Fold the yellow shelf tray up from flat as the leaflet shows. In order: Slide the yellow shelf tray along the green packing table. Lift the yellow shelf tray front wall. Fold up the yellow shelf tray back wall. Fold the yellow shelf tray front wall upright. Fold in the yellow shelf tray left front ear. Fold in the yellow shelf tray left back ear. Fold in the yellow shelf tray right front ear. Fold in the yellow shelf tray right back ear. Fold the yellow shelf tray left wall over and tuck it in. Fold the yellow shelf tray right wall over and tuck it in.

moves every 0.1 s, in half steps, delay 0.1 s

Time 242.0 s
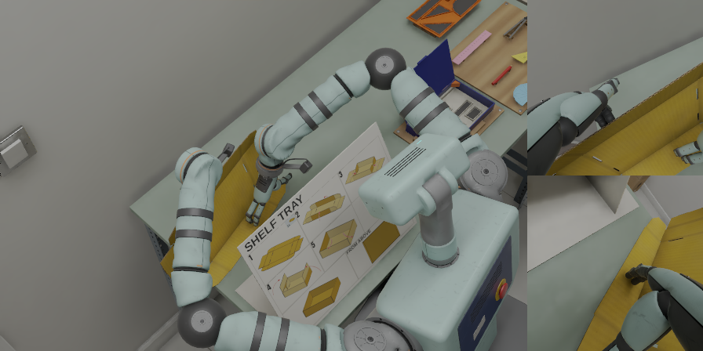C556 R484865476520594526439533428081t513469589i518610590m504611591e549789511 L452826456542591504582464454000t554420567i519436588m504429593e456802372

Rm494502500
hold
Lm500501501
L499500502
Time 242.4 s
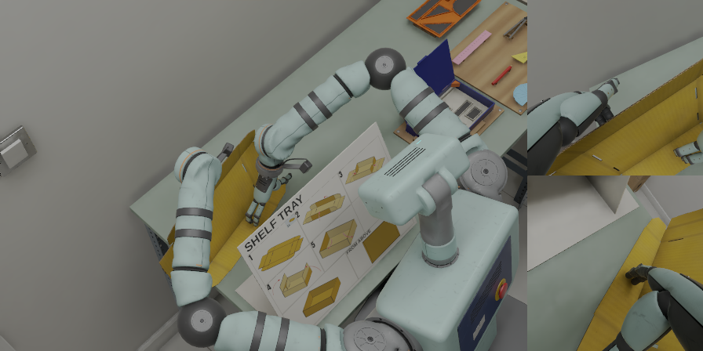C556 R484865476520594526439533428081t513469589i518610590m504611591e548789511 L452826456542591504581464455000t554420567i519432588m504429593e456802372

Rm494502501
hold
hold
Rm494501501 L467514519493504508500
L436532540487508518500
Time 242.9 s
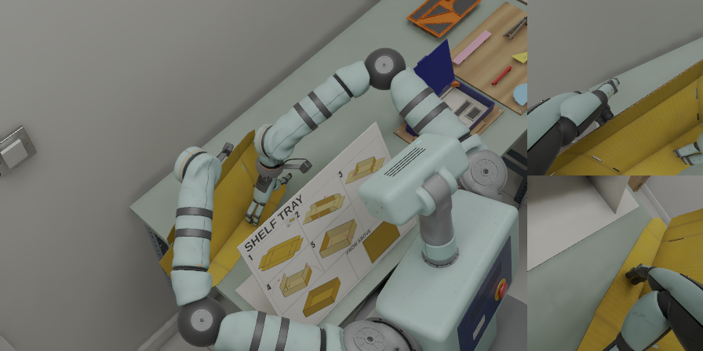C556 R484865476520594526439533428081t513469589i518610590m504611590e548789511 L452826456542591504581464455000t554420567i519432588m504429594e456802372

L428546546488510524500
L429556542489508528500
L435568536492508530500
L441576528495508530500i501501500
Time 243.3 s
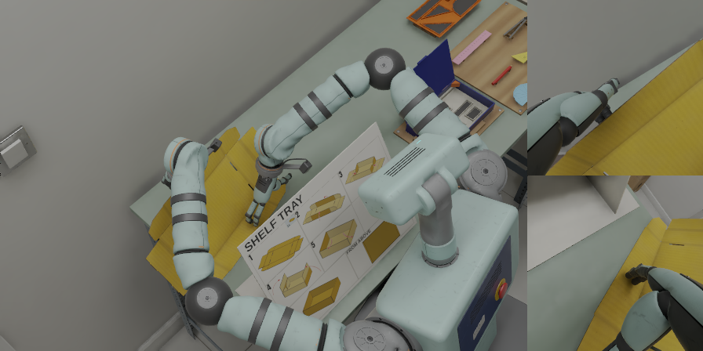C556 R484865476520594526439533428081t513469589i518610590m503611590e548789511 L437836465527596493583473452000t554420567i519432588m504430594e458807385

L449584522499508528500i500501500
L459586517502510528500
Rm494501502 L471582509506508526500
R500510500 L480574504510504522500
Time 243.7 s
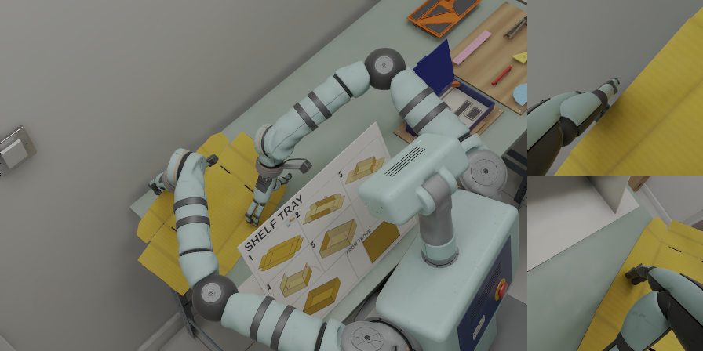C556 R484865476520594526439533428081t513469589i518610590m503611590e548789511 L427851470509599490584487448000t554420567i519433588m504430594e459817390

R494500495 L489556501
R488484490507506492500 L494538498503500503500
R487462494508518494500 L497532497
R489444501510530495500m498500500 L500524497
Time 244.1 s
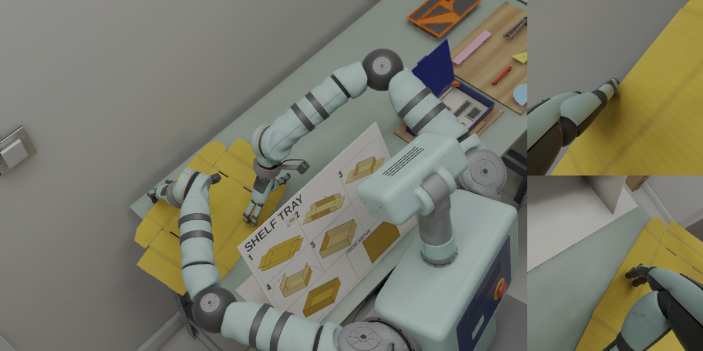C556 R482864475523594527439535429081t513469589i518610590m499612592e547788510 L422867471497600494584500445000t554420567i519433588m504430594e459825387

R484454513508534497500m504499499e488466468 L503510497
R476478522507534498500m506499499 L505502497
R468498528507534498500
R464514530507534498500
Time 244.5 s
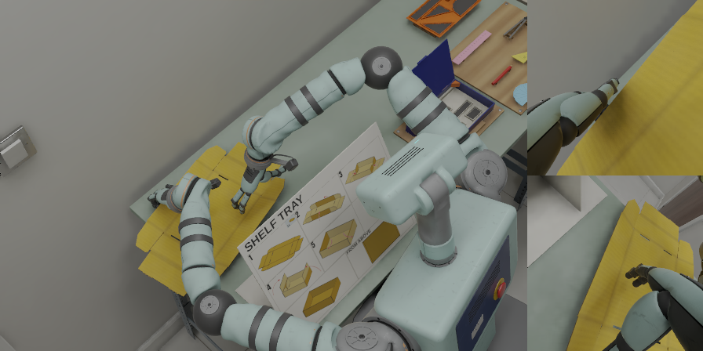C556 R478855477531591526425540448081t513469589i518610590m501611591e546780504 L422870471497600495584500445000t554420567i519433588m504430594e459826387

R462524528506534500500
R466530524506532500500
R481528516504520501500
R495524506
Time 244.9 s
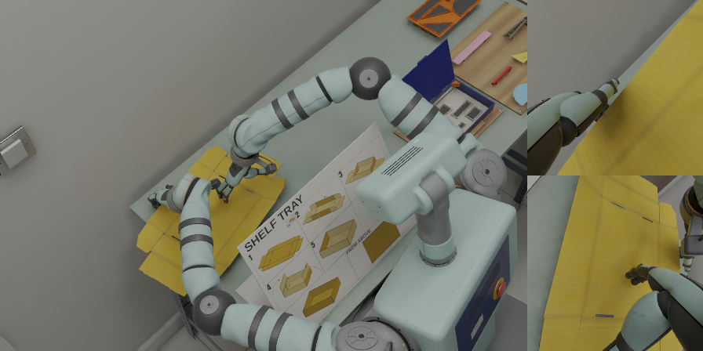C556 R470860484539590520415544471081t513469589i518610590m503611591e539784499 L422871471497600495584500445000t554420567i519433588m504430594e459827387

R503520503
R506516502
R507514501
R504512501
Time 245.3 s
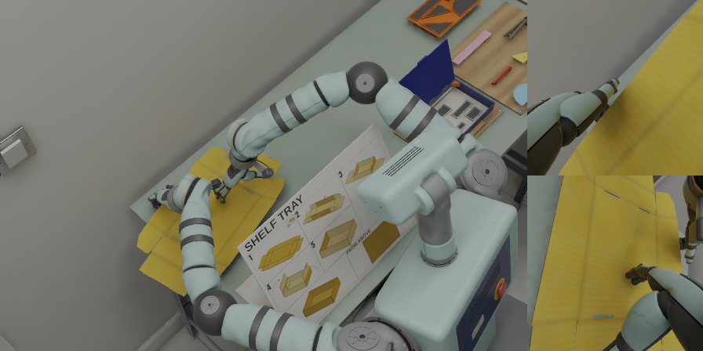C556 R469863484538591520413542474081t513469589i518610590m503611590e539786499 L422870471497600495584500445000t554420567i519433588m504430594e459827387

hold
R504510501501500493500 Li501500500
Rm500501502
hold
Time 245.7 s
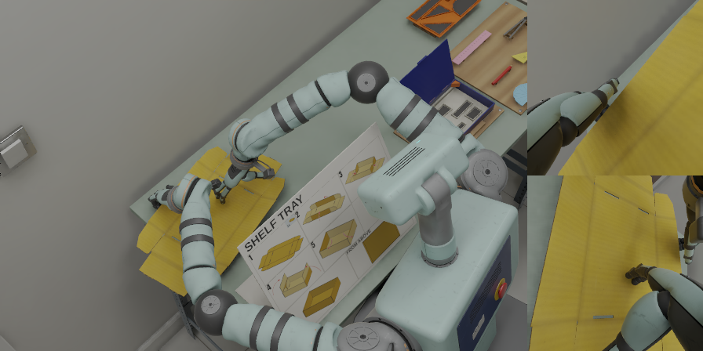C556 R469864484537591519413541474081t513469589i518610590m504610590e539786500 L422871471497600495584500445000t554420567i519432588m504430594e459827387

Li500500499
hold
L502496501
hold
Rm500502502 L503496500
hold
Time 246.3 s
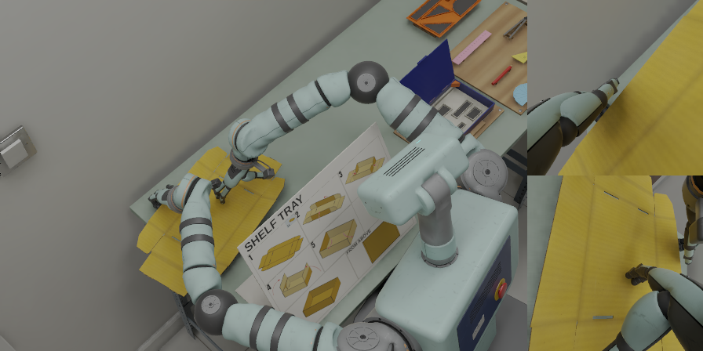C556 R469864484536591519412540474081t513469589i518610590m503610590e539786500 L422870471497600495584500445000t554420567i520432588m504430594e459827387

hold
hold
Rm500502501 L501490493499498502500
Rm500503501 L505482485
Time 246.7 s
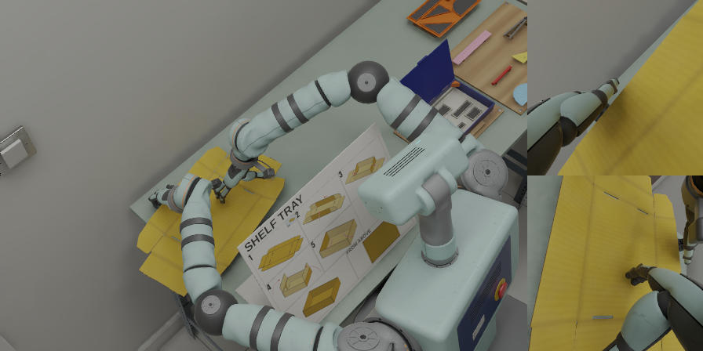C556 R469864484536591519412540474081t513469589i518610590m504610591e539786500 L422870471497600495584500446000t554420567i520432588m504430594e459827387

L510476482497512503500i499501500
L514472478495526506500i499502500
Rm499503500 L515476479493526505500i499503500
L516484485495520503500
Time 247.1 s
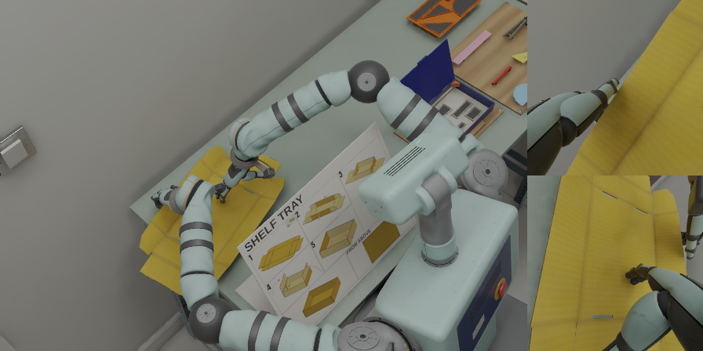C556 R469863484536591519412540473081t513469589i518610590m505611591e539786500 L425865467492599492577501436000t554420567i519430588m504430594e457825382

L515488486496518505500i500504500
Rm498503500 L515490486496518505500i500504499
L515494486495518503500i500505499e494492482
Rm497502500 L512498486493518505500
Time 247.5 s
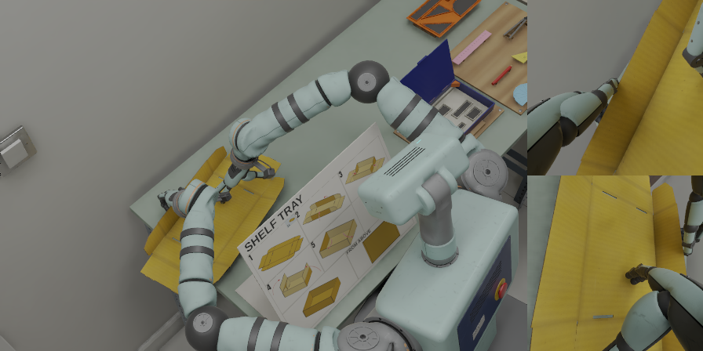C556 R469864484536591519412540473081t513469589i518610590m505611591e539786500 L428863464488599490567501426000t554419566i519431589m504430594e456824377

L510500485495518506500
L510502485496520505500
Rm497502500 L511508481495526506500t501501502
L512512476495532506500
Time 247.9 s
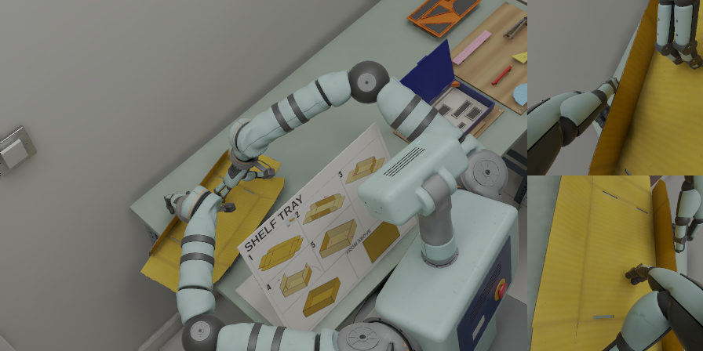C556 R469864484536591519412540473081t513469589i518610590m504611591e539786500 L430863461482598489555501416000t554419566i519433588m504430594e455823373

L511514481496530505500t501502502
L510514488499522502500t500501501
L505508494500512500500t500500499i500501500
hold
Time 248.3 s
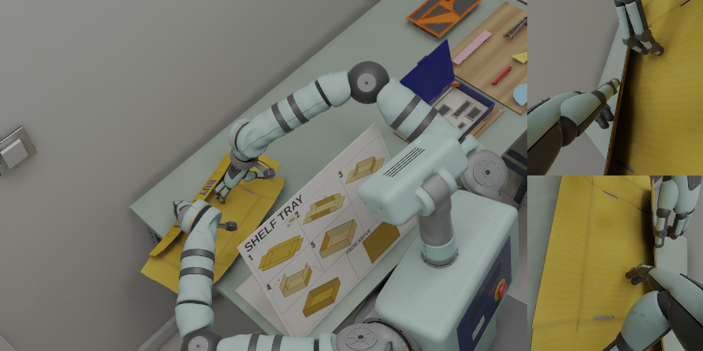C556 R469864484536591519413540473081t513469589i518610590m504610591e539787500 L432866457477597492537501407000t554420568i519433588m504430594e454825366

Rm497503500
L503502500
Li501502500
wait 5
Li502503501
hold
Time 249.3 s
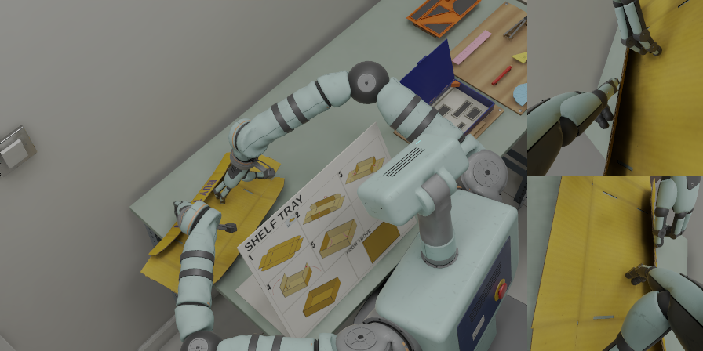C556 R469864484536591519413540473081t513469589i518610590m504610590e539787500 L432866457477597492537501407000t554420567i519432588m504430594e454825365

hold
hold
hold
hold
Rm497504501 L503504500498502499500
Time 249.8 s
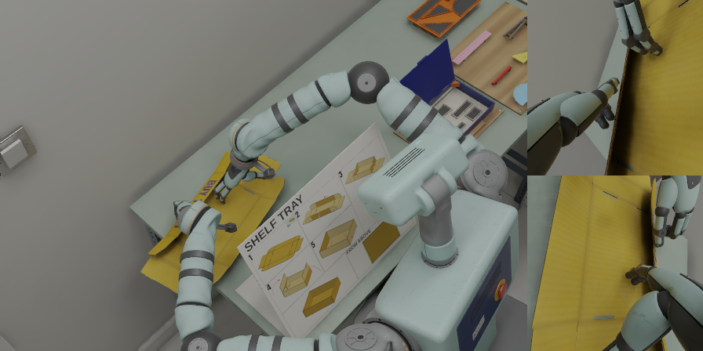C556 R469864484536591519413540473081t513469589i518610590m504610591e539787500 L432865457477597492537501407000t554420567i520433588m504430594e454825365

hold
Li500502500
Rm497504500
Rm497504499
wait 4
Rm497504499
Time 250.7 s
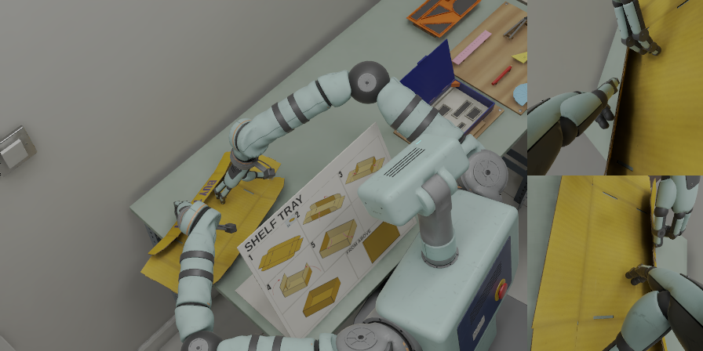C556 R469864484536591519413540473081t513469589i518610590m503611591e539786500 L432866457477597492536501407000t554420567i519432588m504430594e454825365

hold
hold
Li501503500
Rm496504499
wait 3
Rm497504499
hold
hold
Rm497504499
L499498502498502499500
L480472504495512493500
Rm497504499 L464444505489524488500
L467436495488528487500i500501499
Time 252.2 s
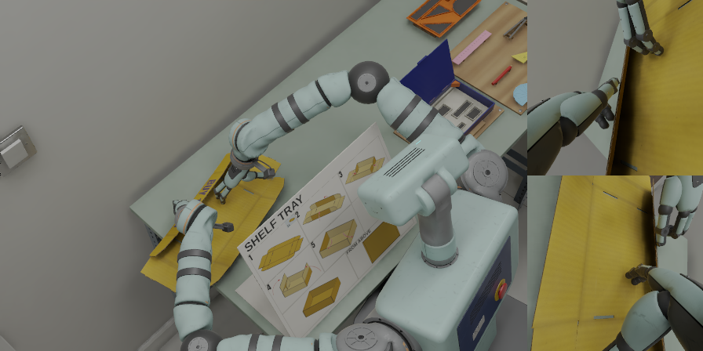C556 R469864484536591519413540473081t513469589i518610590m503611590e539787500 L430863457479597492532499405000t554420567i520434588m504430594e454824366

L480442483488530487500i499499500
L495450466485530487500i499498500
L508456454485530487500
L525470450485530490500
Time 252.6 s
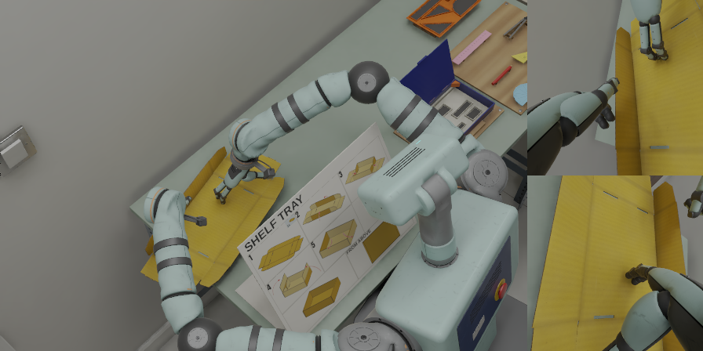C556 R469864484536591519413541473081t513469589i518610590m503611590e539787500 L426851453486598485510487401000t554420567i519434588m504430594e454816368

L542488449485532493500i500499500
L558498445485532495500
L569502438485530495500
L575504435487532494500
